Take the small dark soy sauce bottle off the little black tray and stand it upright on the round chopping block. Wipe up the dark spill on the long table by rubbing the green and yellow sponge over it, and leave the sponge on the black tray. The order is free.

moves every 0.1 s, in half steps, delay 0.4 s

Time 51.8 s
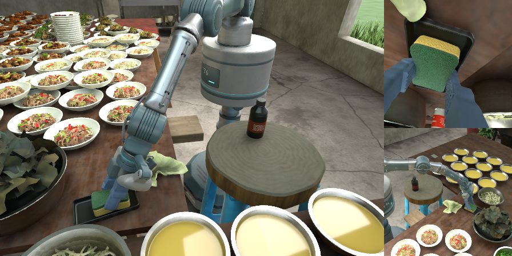C534 R448637356458588477542496409064e508532448

R511412521
R519408535
R524418544500500500500
R522440543
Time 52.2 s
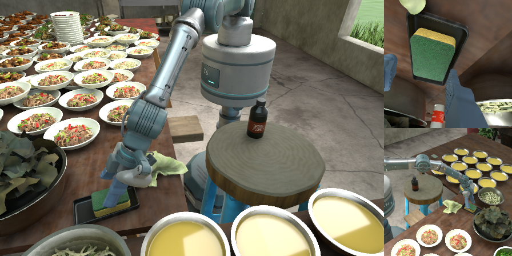C534 R449630355458587476542496410081e508529448

R517462534
R509482517
hold
hold
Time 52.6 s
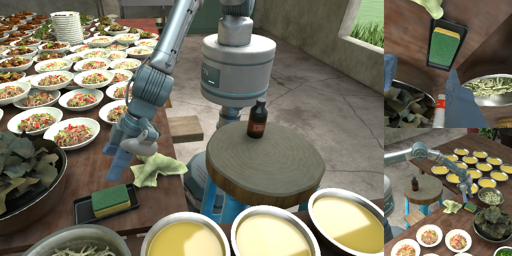C534 R452612361457587475543495410081e510505451

hold
hold
hold
hold
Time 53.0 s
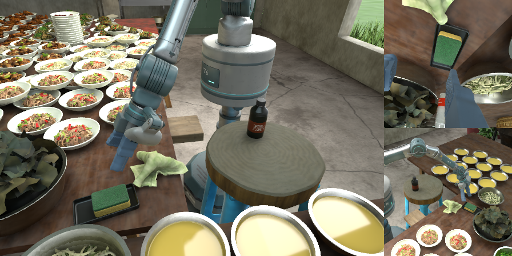C534 R454609364458587476543496410081e511497453

hold
hold
hold
hold
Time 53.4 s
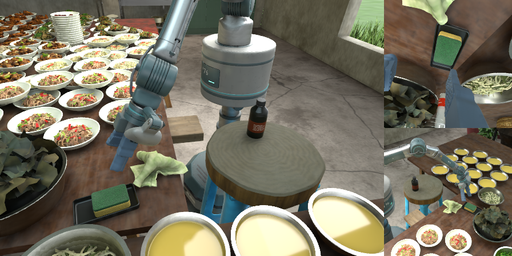C534 R454609364458587476542496410081e511497453

hold
hold
hold
hold
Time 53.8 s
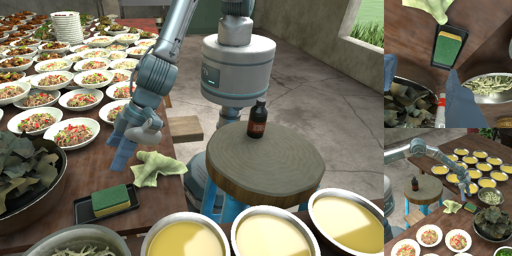C534 R454609364458587476542496410081e511497453

hold
hold
hold
hold
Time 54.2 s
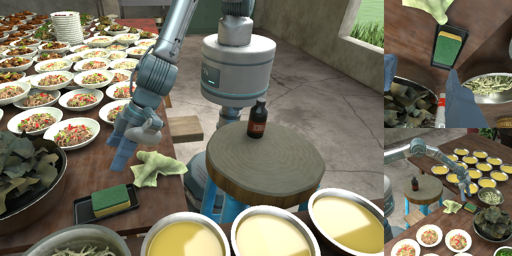C534 R454609364458587476542496410081e511497453

hold
hold
hold
hold
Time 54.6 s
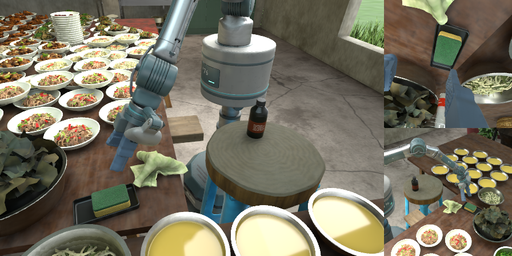C534 R454609364458587476542496410081e511497453

done
